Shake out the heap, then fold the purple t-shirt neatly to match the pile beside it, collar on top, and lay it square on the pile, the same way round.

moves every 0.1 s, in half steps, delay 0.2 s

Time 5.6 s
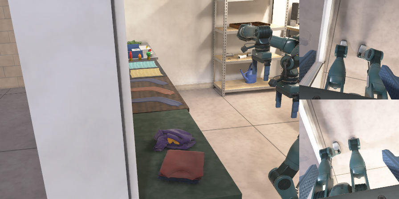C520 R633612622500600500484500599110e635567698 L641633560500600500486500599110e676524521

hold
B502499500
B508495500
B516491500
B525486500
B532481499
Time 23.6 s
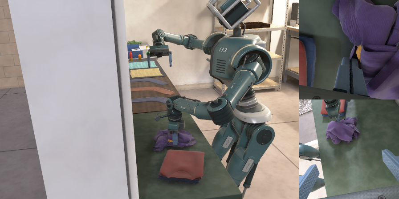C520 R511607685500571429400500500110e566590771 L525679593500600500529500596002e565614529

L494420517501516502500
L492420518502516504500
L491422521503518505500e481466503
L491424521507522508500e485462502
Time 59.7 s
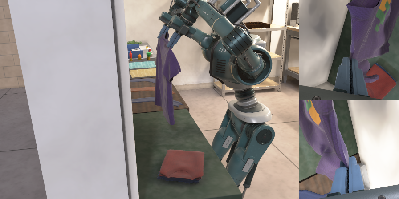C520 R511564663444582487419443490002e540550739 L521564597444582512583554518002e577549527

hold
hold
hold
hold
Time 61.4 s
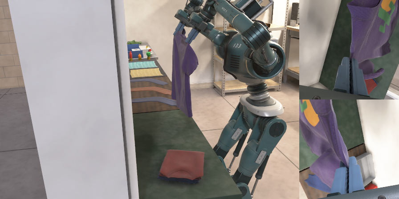C520 R533564682444582486419442490002e561550758 L543564616444582512582554518002e599549546

hold
hold
hold
hold
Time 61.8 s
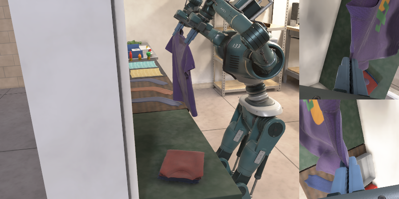C520 R532564681444582486419443489002e560550758 L542564616444582512582554518002e598549545

hold
hold
hold
R468486500504502507500e509484495 L468486492492496507500
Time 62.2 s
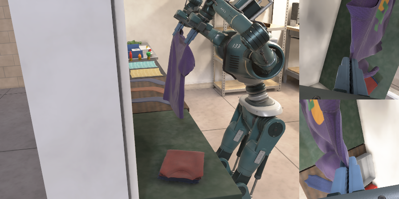C520 R532564681444582486419443489002e561550758 L542564616444582512582554518002e598549545

R433468498508504514500e507474484 L433470487485494515500
R408448494505504518500e497478474 L410452486487494518500
R400434489499502519500e493484470 L403436485495498521500
R410414486497500524500e496480468 L410414486500500525500
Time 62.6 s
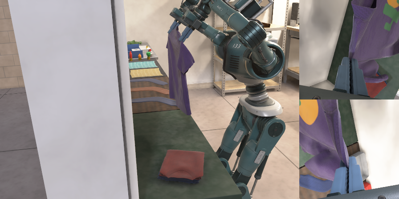C520 R518557680437577491424436489002e561546755 L528557614436577504576562516002e595546550

R427406488497500527500e500476470 L426406486501500527500
R460434494497500520500 L459434493502498520500
R491490500498500505500 L493492499500500504500
R540604506504500477500 L539604508499500478500
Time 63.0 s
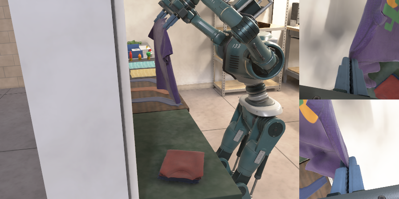C520 R506542679427567489433426490002e560542749 L515542611426567504567572517002e592543555

R575688511506500458500e485560543 L572686510498500455500e502548462
R560650510506500465500e489546534 L558650507499500464500
R518542504502500487500e498512508 L519540501499500489500
R450398491496500523500e505468477 L450396493502500524500
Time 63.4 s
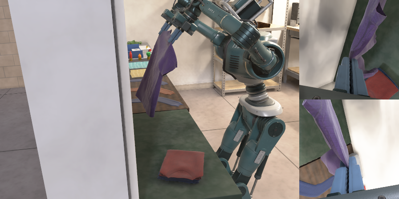C520 R515568680441580491420440488002e558551755 L525569613441581504580558516002e592550549

R400306484493500550500e512444455 L401304486503500551500
R423342490493500541500e511456462 L423344488502500540500
R478454498499500514500e504490491 L477456496501500513500
R545600507504500477500e492530527 L545600507499500478500
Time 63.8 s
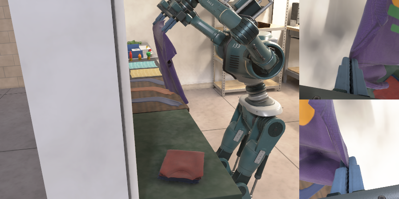C520 R502542678426566489434425491002e560543749 L512542611425566505566573517002e591543555

R590694514507500450500e485558547 L589694512496498452500
R573660512507500459500e490548535 L574658510497500458500
R522546506504500486500 L522546502498500485500
R450398491496500523500 L450398491502500524500
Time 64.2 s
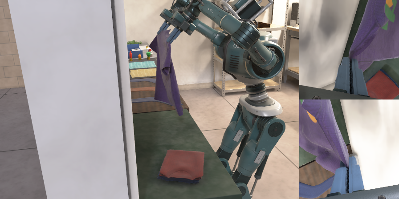C520 R514568680441580491421440488002e558551755 L524568613441580503580558516002e591550549

R402304483490500549500e511444453 L403304485503500551500e493452541
R425346489493500541500 L424346487503500539500e496460534
R476452497498500517500 L475452496502500515500
R535596506505500484500 L535596506498500483500
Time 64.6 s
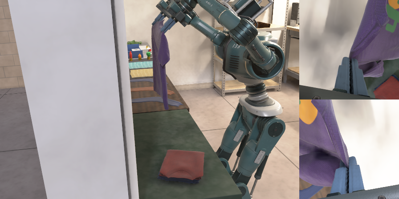C520 R501542678426566489435425491002e559543748 L511542611425566505566573517002e590544555

R570686511507500462500e484558545 L570686511497500461500e505550459
R545650507504500470500e489548534 L544650505
R498562501500500491500 L497560499501500493500
R463510495500500504500 L462508493500500504500
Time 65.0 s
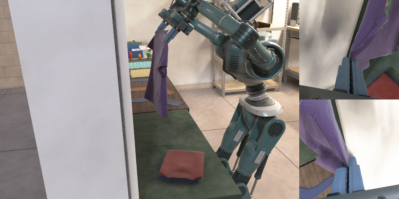C520 R510567679436577491424436489002e557551755 L519567612436577504576563516002e591551549

R448500492500500509500 L450500491499500507500
R450500491499500507500 L450500491499498507500
R460500494498500505500 L460500494501500506500
R480498497 L480500497500500504500
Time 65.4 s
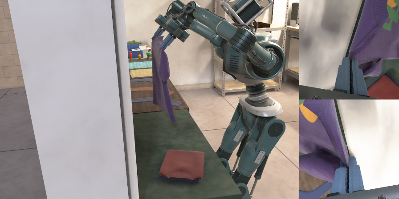C520 R501568678434574490427433489002e555553753 L510568611433574504574565516002e588553551

L495500498
hold
R500500500
hold
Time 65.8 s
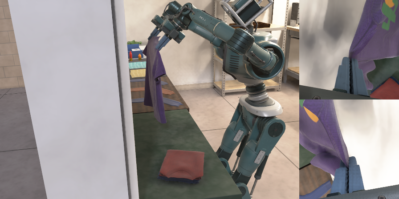C520 R498568677433573490428432489002e554554752 L508568610432573504573567516002e587553551

hold
hold
hold
hold
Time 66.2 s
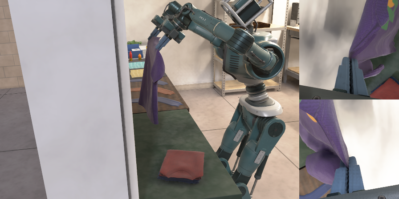C520 R498568677433573490428432489002e554554752 L508568610432573504573567516002e587553551

hold
hold
hold
hold
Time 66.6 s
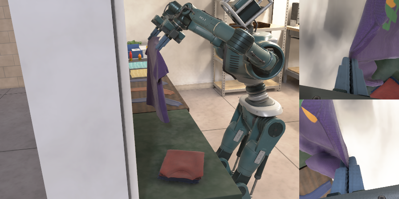C520 R498568677433573490428432489002e554554752 L508568610432573504573567516002e587553551

hold
hold
hold
hold
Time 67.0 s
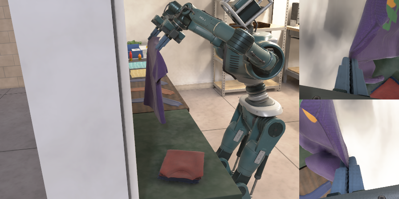C520 R498568677433573490428432489002e554554752 L508568610432573504573567516002e587553551

hold
hold
hold
hold
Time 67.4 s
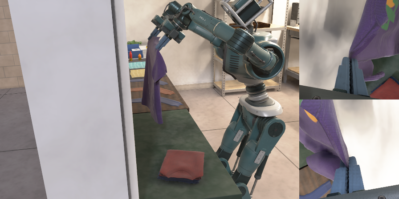C520 R498568677433573490428432489002e554554752 L508568610432573504573567516002e587553551

hold
hold
hold
hold
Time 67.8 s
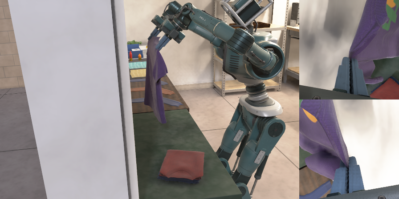C520 R498568677433573490428432489002e554554752 L508568610432573504573567516002e587553551

hold
hold
hold
hold
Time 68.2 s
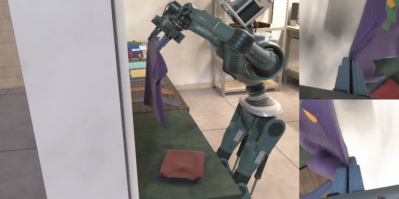C520 R498568677433573490428432489002e554554752 L508568610432573504573567516002e587553551

hold
hold
hold
hold
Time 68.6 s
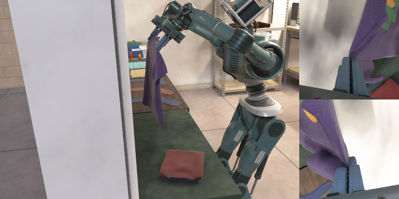C520 R498568677433573490428432489002e554554752 L508568610432573504573567516002e587553551

hold
hold
hold
hold
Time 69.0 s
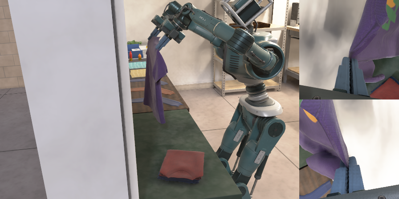C520 R498568677433573490428432489002e554554752 L508568610432573504573567516002e587553551

hold
hold
hold
hold
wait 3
